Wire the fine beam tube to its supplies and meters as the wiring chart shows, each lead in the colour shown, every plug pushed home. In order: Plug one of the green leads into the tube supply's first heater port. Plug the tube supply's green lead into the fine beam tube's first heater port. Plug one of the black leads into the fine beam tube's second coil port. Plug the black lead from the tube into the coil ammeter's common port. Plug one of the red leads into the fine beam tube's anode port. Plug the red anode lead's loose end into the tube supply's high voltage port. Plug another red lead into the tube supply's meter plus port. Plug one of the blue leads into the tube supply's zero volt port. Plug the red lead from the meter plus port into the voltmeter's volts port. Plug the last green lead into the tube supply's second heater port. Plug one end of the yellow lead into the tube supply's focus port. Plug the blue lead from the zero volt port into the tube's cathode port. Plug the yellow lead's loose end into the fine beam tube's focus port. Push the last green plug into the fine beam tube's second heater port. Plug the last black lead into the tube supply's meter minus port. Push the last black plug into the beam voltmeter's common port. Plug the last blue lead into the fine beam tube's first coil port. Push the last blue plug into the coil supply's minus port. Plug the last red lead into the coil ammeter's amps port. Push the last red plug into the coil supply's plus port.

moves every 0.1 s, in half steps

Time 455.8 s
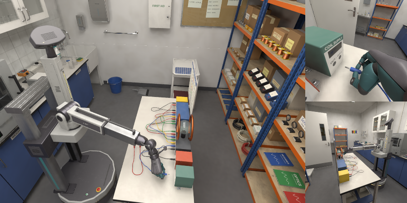C536 R524784420547588495490500401000t518536604i519558604m507533571r492529564l483531556e477738459

R517502501499502503500
R522500500500504504500
R523500499
R521500499499502503500
R521500499499504503500
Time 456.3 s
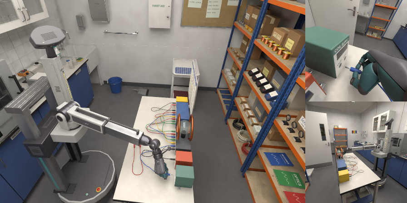C536 R529784420544590494487500401000t518536604i519558604m507533571r492529564l483531556e484738460

R521500499
R519500500501502502500
R514500500
R512500500
R507500500
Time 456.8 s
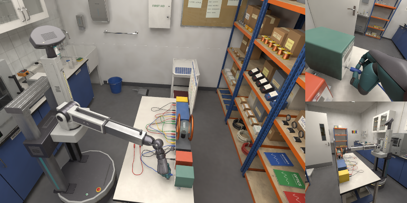C536 R533784419543590494485500401000t518536604i519558604m507533571r492529564l483531557e490738459

hold
hold
R502500499t499504497i501493496m500500501r500500499l500500502
R506500498t500508495i502489494m500500502l500500503
R511500498t500510493i502487492m500500501l501500502
R513500499m500500499l501500501
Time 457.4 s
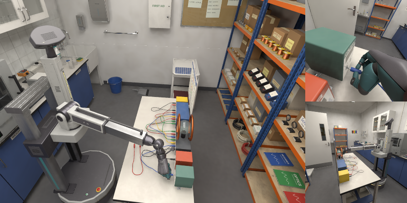C536 R534784419543590494485500401000t517537604i519558603m507533572r492529565l483531558e491738459

R519502500t501514491i502485490l501500500
R522504500t502516489i502484489
R521504499t503519487i502483487
R523504499t505521485i503481486
Rt506523483i504480484
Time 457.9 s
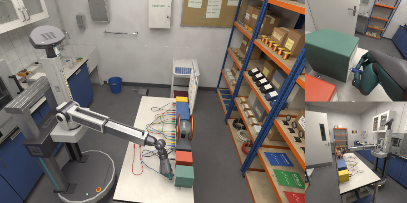C536 R537784419543590494485500401000t513537604i520556602m507533571r492529565l483531557e494738458

Rt508523482i505479483m500500499r499500498
hold
hold
R507506500t505513492i503488492r500500499
R501506502t500499500i501500500m500500501r501500500l501500500
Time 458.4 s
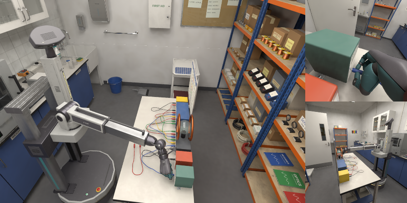C536 R538784419544590493485500401000t512538604i519556602m507533570r492529564l483531557e494738459

R498506501i500501500l501500500
Rl500500501
Rt500499499r499500500l500500501
R497504499t500499499i500501500
R488502500499496498500t499495500i499505502m500500501r499500501
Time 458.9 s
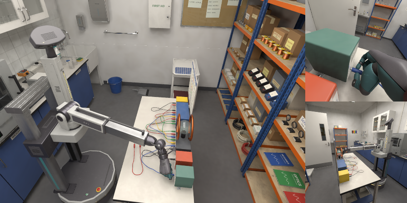C536 R537784419544590494485500401000t513535604i519558602m507533571r492529565l483531557e493738459

R479500501500494496500t502493501i499507502m500501508r500500503l500501504
R475498502500496496500t504493501i499507502m500501506r500499506l500500508
R477496501500496496500t504499500i499503501m499502511r499502509l500501510
Rt503502500i499500501r499502507l500500506
R497500499i500499500m500501503r499502505
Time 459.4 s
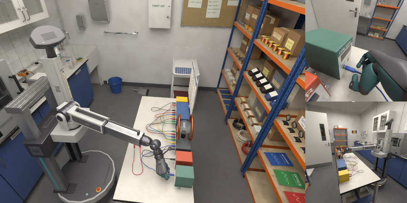C536 R532784419547588495489500401005t516530604i518566605m506534581r492530574l482532566e485738459

Rm500501503r500501503l500501502
Rt501503500i501497500m500502505r500501503l500501504
R500500500t501504499i501495499m500502505
hold
Rt500503500i500495499
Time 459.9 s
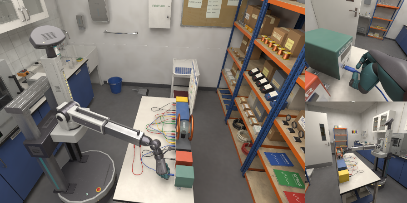C536 R532784419547588495489500401000t518534604i519561604m506536587r491531579l482532570e485738459

Rt500502500i500496499
Rt500502500i500496499
Rt500501500i501496499
Rt500497500i501496499
Rt500498499i500500501
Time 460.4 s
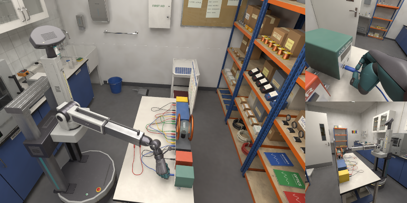C536 R532784419547588495489500401000t518535604i520556603m507536587r491532579l482532570e485738459

Rt500505497i500497498m500499498r500499498l500500499
Rt500506498m500498496r500499496l501499496
Rm500498496
R503500501t501505498i501495497m500498496r500499496l501499496
R506502498t501505497m500498496r500499496l501499496
